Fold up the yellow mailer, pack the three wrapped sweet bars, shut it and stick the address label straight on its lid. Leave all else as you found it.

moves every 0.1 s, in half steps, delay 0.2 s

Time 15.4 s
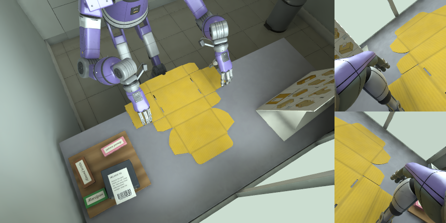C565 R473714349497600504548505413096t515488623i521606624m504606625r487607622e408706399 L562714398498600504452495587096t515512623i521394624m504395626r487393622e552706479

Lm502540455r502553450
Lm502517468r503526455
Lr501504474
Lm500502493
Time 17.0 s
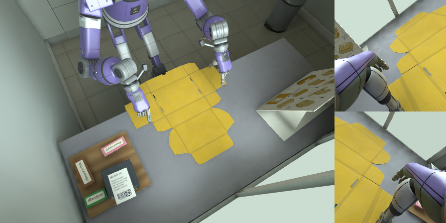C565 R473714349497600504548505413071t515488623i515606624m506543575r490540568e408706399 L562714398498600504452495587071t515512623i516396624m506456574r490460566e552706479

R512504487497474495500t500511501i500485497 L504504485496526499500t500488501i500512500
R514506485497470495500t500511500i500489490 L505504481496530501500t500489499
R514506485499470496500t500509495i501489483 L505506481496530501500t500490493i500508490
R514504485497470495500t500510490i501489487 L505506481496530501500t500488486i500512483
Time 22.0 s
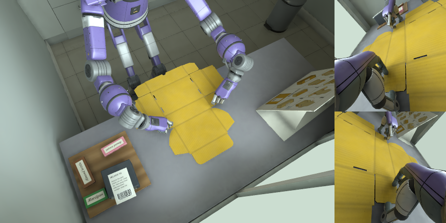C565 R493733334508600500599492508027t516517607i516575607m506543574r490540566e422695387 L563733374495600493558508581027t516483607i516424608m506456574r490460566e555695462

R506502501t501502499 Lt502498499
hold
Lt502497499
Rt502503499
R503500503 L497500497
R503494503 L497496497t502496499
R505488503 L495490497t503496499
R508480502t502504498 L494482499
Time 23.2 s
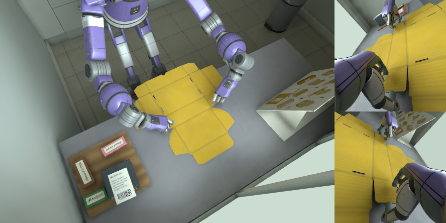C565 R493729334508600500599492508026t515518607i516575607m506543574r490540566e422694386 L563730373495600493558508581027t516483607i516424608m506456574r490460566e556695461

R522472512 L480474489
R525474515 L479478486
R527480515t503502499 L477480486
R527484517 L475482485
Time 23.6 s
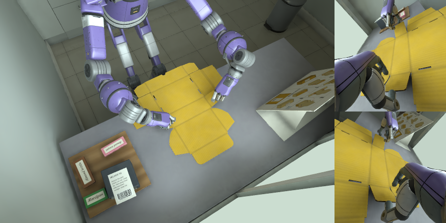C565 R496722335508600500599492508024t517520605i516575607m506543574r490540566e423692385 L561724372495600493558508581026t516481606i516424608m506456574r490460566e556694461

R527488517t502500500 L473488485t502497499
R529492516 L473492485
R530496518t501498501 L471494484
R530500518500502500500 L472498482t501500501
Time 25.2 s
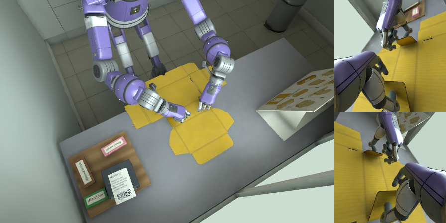C565 R510723343508600499599492493027t516517607i516575607m506543574r490540566e430697389 L542724360496600492542509590027t516483608i516424608m506456574r490460566e547698455

R433482503500502500500 L545492543500506500500t500499499
R430470517500504500500 L538490551m500500501
R434462524502506500500 L533482558500498500500
R458472518 L522470568500494500500t500499500
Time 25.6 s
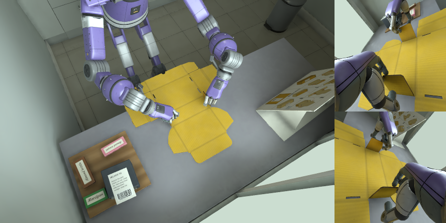C565 R497719342509600499599491493026t516518606i516575607m506543574r490540566e420697389 L551722368496600493546508588027t516482607i516424608m506456574r490460566e552697459

L511462569500494500500
L505474547
R500502500
hold
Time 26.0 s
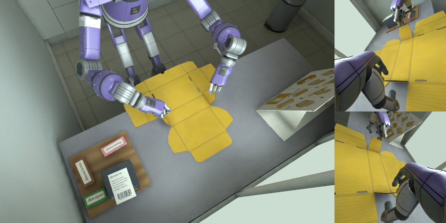C565 R490715345509600499599491490025t516519606i516575607m506543574r490540566e411698390 L555716381497600492543509590026t516482607i516424608m506456575r490460566e557699470

L500500498
R500498500 L500498500
R502488499498500500500e497486497 L500488500e504486501
R500472498e495468497 L500472498e505468503
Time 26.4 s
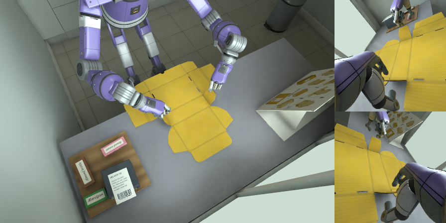C565 R490715345508600499599492490025t516519606i516575607m506543574r490540566e411698390 L555715382496600492543509590026t516481607i516424608m506456575r490460566e558699472

R500454498e493450496 L503454497498498500500e507450504
R500444500e495442497 L500442498e507442504
R500440498e497440497 L500440500e505440503
R500448500498500500500e498446501 L500448500e501444502
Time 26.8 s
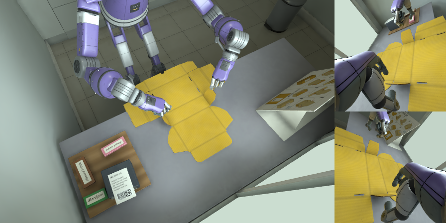C565 R490708345509600498599491491025t516519606i516575607m506543574r490540566e411692389 L555708382497600491543509590026t516481607i516424608m506456575r490460566e559693472

R502454500e497448505 L500456500e499446504
R500460500e499448506 L500460500e497448505
R500458500e499444506 L500458500e495446505
R500466502502500500500e499448510 L500466502e492448506
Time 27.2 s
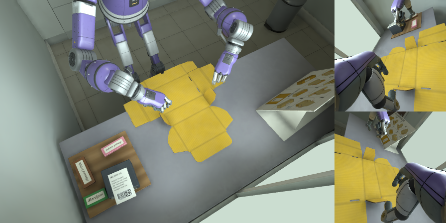C565 R490697345509600497599491491025t516519606i516575607m506543574r490540566e410681389 L555697382497600491543509590026t516481607i516424608m506456575r490460566e559681473

R500474502e500450515 L500474502e490448508
R500494502502500500500e500466515 L500494502502500500500e490464508
R500510502 L498510501
hold
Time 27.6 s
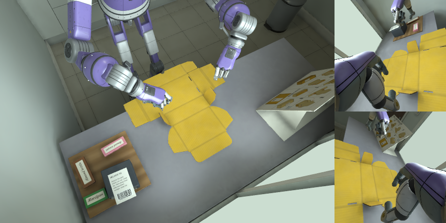C565 R490690345509600498599491490025t516519606i516575607m506543574r490540566e410669391 L555690382497600491543509590026t516481607i516424608m506456575r490460566e558670474

L500498500
R500494500500500500500
R500496500
Lt501501502i500499503
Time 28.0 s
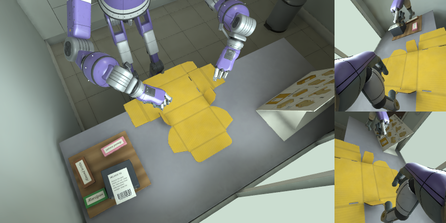C565 R490691345509600499599491490025t516519606i516575607m506543574r490540566e410668392 L555692382496600492543508590026t516481607i516424608m506456575r490460566e557669475

Lt501506510i498491512
Lt501516516i498480516
Lt499525514i500475511
Lt498523506i501485504
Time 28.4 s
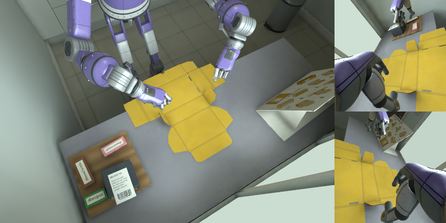C565 R490691345508600499599491490025t516519606i516575607m506543574r490540566e410668392 L555692382496600492543508590033t517485614i515418617m506456575r490460566e557669475

Lt499513500i501491500
Lt499506498
hold
hold
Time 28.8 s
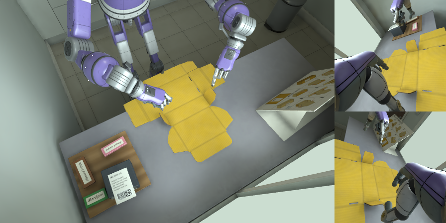C565 R490691345509600499599491490025t516519606i516575607m506543574r490540566e410668392 L555692382496600492543508590069t516510624i515396624m506456575r490460566e557668475

hold
Rt500498504i499503506
Rt501491513i498513515
Rt500481517i498523516
Rt497474512i500524508
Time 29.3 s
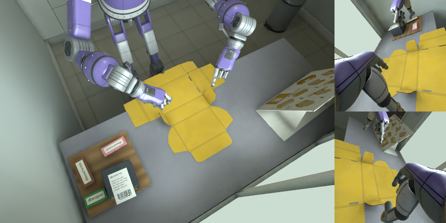C565 R490691345509600499599491490026t516518607i516576609m506543574r490540566e410668392 L555691382496600492543508590072t515512623i515394623m506456575r490460566e557668475

Rt499480504
Rt499489499i501506499
Rt500495499
hold
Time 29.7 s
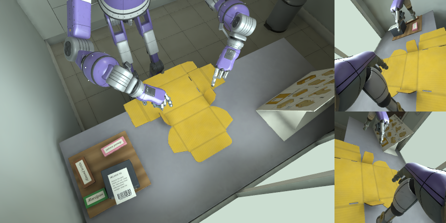C565 R490691345509600499599491490066t515492624i515603624m506543574r490540566e410668392 L555691382496600492543508590072t515512623i515394623m506456575r490460566e557668475

Rt500499500
hold
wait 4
Re491492496
Re478480488
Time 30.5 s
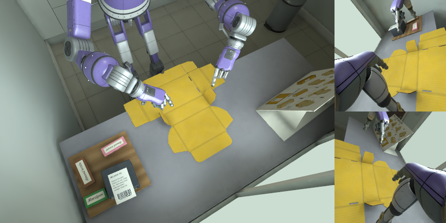C565 R490691345509600499599491490071t515488623i515606623m506543574r490540566e410668392 L555691382496600492543508590072t515512623i515394623m506456575r490460566e557668475

Re473470483
Re473468483
R497502505500504500500t500504501i500490502e470474490 L494502500500502500500
R489510526499510496500t500509501i500484502e457498507 L471512499502508499500
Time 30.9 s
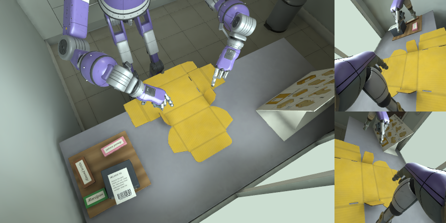C565 R490691345508600499599492490071t515488623i515606624m506543574r490540566e407664390 L555691382496600492543508590072t515512623i515394623m506456575r490460566e557668475

R485516544498516491500t500511501i500484501e444518525 L451520498502514499500
R482520553498520491500t500513500i500488500 L438526499502516499500
R484516554496520491500t500512500i500488500 L438524499503516497500
R484518556496520491500t500512500i500488500 L438526499505518497500
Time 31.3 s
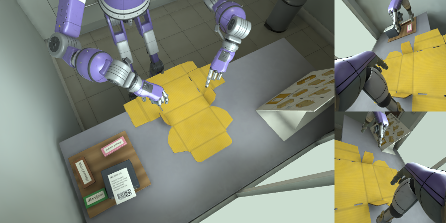C565 R488693351512599497598488482053t515498624i515589625m506543574r490540566e398663391 L548694382497600494549507587072t515512623i515394623m506456575r490460566e556670474

R484518554498520491500t500513500i500488500 L441524497504518499500
R484518554498520491500t500511500i500495500 L441524497504516499500
R484518556498520491500t500510500i500495500 L440528499503516497500
R482518553498520491500t500503500i500493499 L442526500503516497500
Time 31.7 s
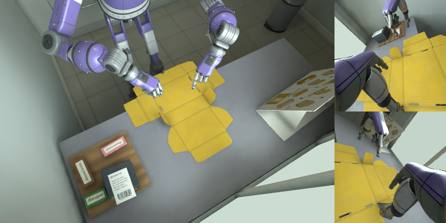C565 R485697362517598492593481468030t515514624i515574625m506543574r490540566e387667399 L536700382498600497559504581072t515512623i515394623m506456575r490460566e552672472

R484520554498520491500t500498500i500499500 L447530499502514499500
R485518552496520493500t500502500i500501500 L459536498502510499500
R486520554496520493500t501511498i501490498m500500499r500500499 L471548499502508499500
R487520552496520491500t500501500i499500500r500500499 L485554500
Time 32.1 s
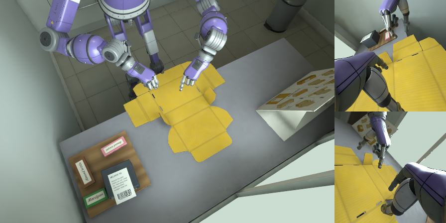C565 R482701373522597488586475456024t515518624i515570625m506543574r490540566e380672408 L524706382500600499567501574072t515512623i515394623m506456575r490460566e548675469

R489522551496520493500t500501500i500502500m499500500r500500501 L496560501
R491522549496520493500m500500501r500500501 L498558500
R494526548495522495500 L500554500
R497528545495522495500 L500544500
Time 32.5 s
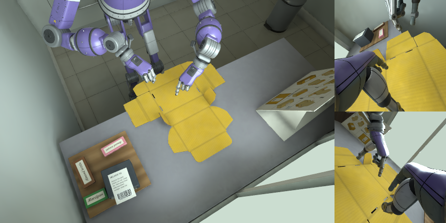C565 R479705384525595481577468445019t515522624i515570625m506543574r490540566e376680422 L522717382500600500569500572072t515512623i515394623m506456575r490460566e544678469

R499528545493520494500 L502536500
R499526545493520494500 L500528500
R499528545493522494500 L500522500
R499528545493522494500 L500518500
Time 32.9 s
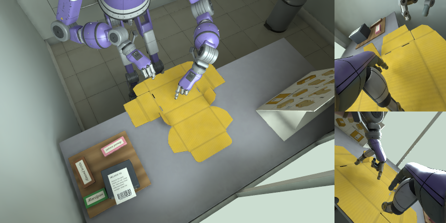C565 R479710393526593474566463435019t515523624i515571625m506543574r490540566e378687440 L522726382500600500569500572072t515512623i515394623m506456575r490460566e542680470

R497530543493520496500e519506596 L500516500
R499532535493518496500 L500516500
R500534525495516495500 L500516500
R498538514495512495500e511498544 L500520500
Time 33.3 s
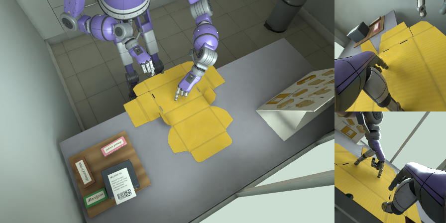C565 R478716402525590466554457428019t515523624i515571625m506543574r490540566e382691461 L521729382500600500569500572072t515513622i515394623m506456575r490460566e541681470

R499534504495510497500e504498517 L501524502t500498501
R499520498e501500502 L501524502
Lt500497501
Lt500496501
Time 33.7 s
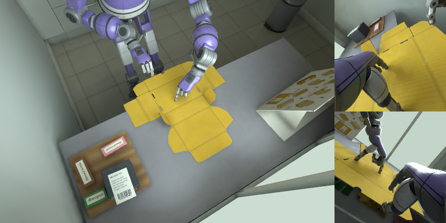C565 R478722405525589461547454425019t515523624i515571625m506543574r490540566e385690471 L521730381500600499569501572073t515514622i515395624m506456575r490460566e540681470

hold
Lt500495501
hold
R503500495 Lt500494501
Li500501500
Lt500494501i500503500
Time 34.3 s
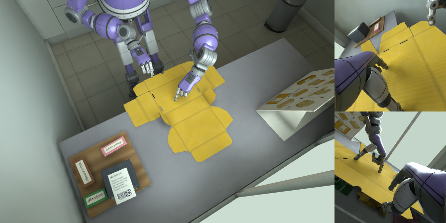C565 R478723404525588460547453425019t515523624i515571625m506543574r490540566e385690472 L521730381500600499569501572073t515514622i515394624m506456575r490460566e541681470

R501500496 Li500504501
Li499506502
Lt499494501i499508503
Li500510503
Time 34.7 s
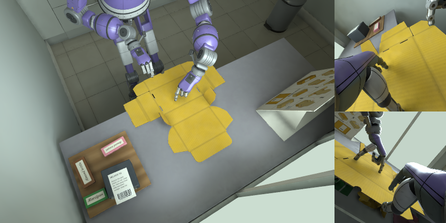C565 R478723404525588460547453425019t515523624i515571625m506543574r490540566e385690471 L522730381500600500569500572074t516514622i516394623m506456575r490460566e541681470

L500524502502500500500i500511503
Li500512503
Li500513503
Li500513503
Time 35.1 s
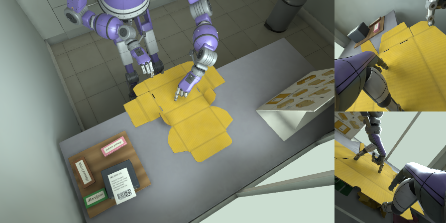C565 R478723404525588460547453425019t515523624i515571625m506543574r490540566e385690471 L521730381500600499570501572073t516514622i515395624m506456575r490460566e541681470

R500506498 Li500513503
R500520498500502500500e504502501 Li500513503
R500532498500504500500e506502500 Lt498493502
R501538496500506500500e507504498
R504530491
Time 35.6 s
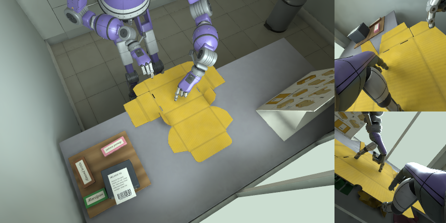C565 R478726404525588460546453425019t515523624i515571625m506543574r490540566e385691471 L521730381499600499570501572074t515515621i515396624m506456575r490460566e540681470

R511518482
R515504475 Li501512503
R518500472
R515490475
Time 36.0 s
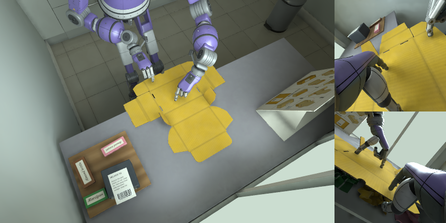C565 R478730402524588459544453424019t515523624i515571625m506543574r490540566e387692470 L521730381499600499569502572074t515516621i515397624m506456575r490460566e540681470

R510472484
R507456487
R508448486t500505500
R512450478502498500500t500507500
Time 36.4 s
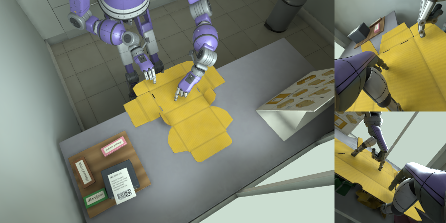C565 R481727398524588460544453424024t515518625i515571625m506543574r490540566e389693466 L521730381499600499569501572073t515515622i515397624m506456575r490460566e540681470

R518452472503494503500t500509499 Lt498493501
R522460464505492503500t500510499
R525470461507490504500t501511499
R528478456509490506500t501511498 Li502512503
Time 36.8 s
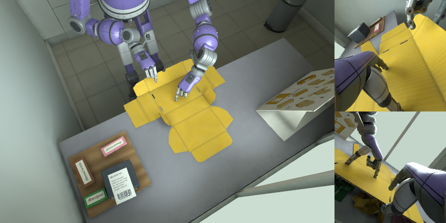C565 R483718394523589461547455424024t514517625i515571625m506543574r490540566e391695460 L521730381500600499569501572072t515514622i515397624m506456575r490460566e540681470

R531488452510490509500t502511498
R531498450512492509500t502511498
R529504452513494507500
R525506459511496507500
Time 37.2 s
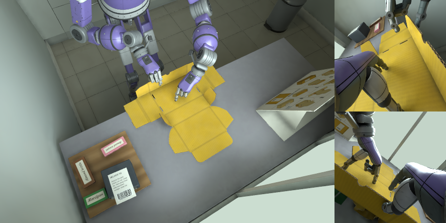C565 R489714386521593469554462425019t514522624i515571625m506543574r490540566e395696446 L521730381500600499569501572072t515514622i515397624m506456575r490460566e540681470

R514504477
Re502496486
Li502512503
hold
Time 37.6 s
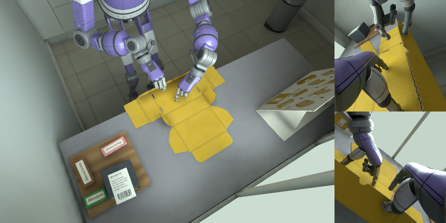C565 R492715380518595475557469424018t515524624i515571625m506543574r490540566e401696437 L521730381500600499569501572072t515514622i515397624m506456575r490460566e540681470

R503502497t501506499 Li503512503
Rt501506500
Lt497493501
R507506487502500500500t501505500
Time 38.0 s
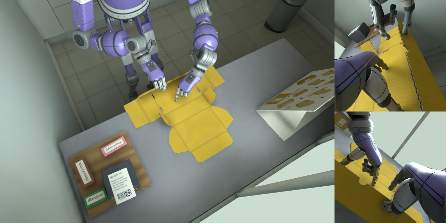C565 R492715380518595475557469424018t515524624i515571625m506543574r490540566e401695436 L521730381500600499569501572072t515514622i515397624m506456575r490460566e540681470

R515514475505500503500
R504508493509496506500t501504499
R485494527509490506500
R461492548505490505500t501503499 Lt497493502
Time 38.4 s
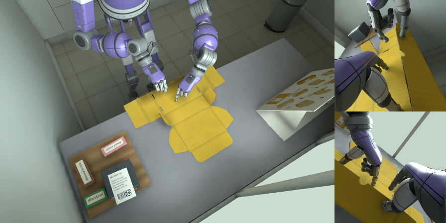C565 R493716378517596477557472423017t515524625i515571625m506543574r490540566e402695434 L521729381500600499569501573072t515514622i515396624m506456575r490460566e540681470

R449502547
R440514532501498502500t500499500
R435520512504498501500t499499500
R430524490505496503500t499498500 Lt496493501
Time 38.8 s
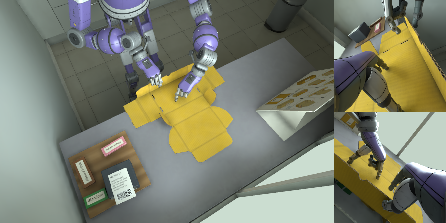C565 R485716387515597481562476426015t516527624i515571625m506543574r490540566e395694436 L521729381499600499569502573073t515515622i515397624m506456575r490460566e540681470

R434522477507492506500t499497500
R449514464506492508500
R472504456507492506500t499498500 L502526507
R498492452503488503500
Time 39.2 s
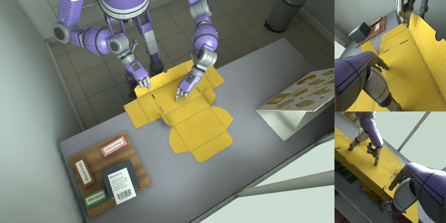C565 R471720385513598485566480427017t516524624i515571625m506543574r490540566e380688437 L521729381499600499569501573072t515514622i515397624m506456575r490460566e540681470

R520484454502484500500
R537480460500482500500
R547480469500482500500
R552482482500480500500
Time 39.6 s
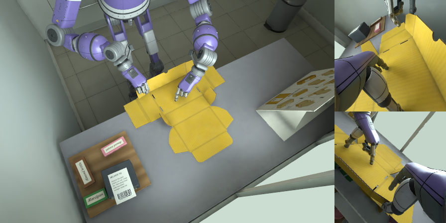C565 R472718376513598488572483433020t515521624i515571625m506543574r490540566e378683427 L521729381500600499569501573072t515514622i515397624m506456575r490460566e540681470

R557486496500480500500t501503500
R558492509500480500500
R553498520500482500500t502504500
R544502528502482500500
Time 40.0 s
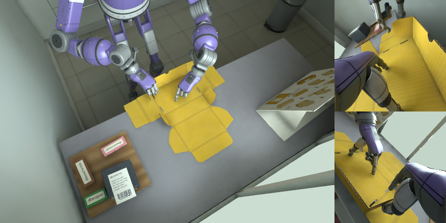C565 R482714374514598490581483444021t514520624i515571625m506543574r490540566e385682417 L521729381500600499569501573072t515514622i515397624m506456575r490460566e540681470

R537506534502484500500t502504500 Lt496493501
R512504511500500498500
R481498477500518500500t502502500e488498505
R455496459500530500500
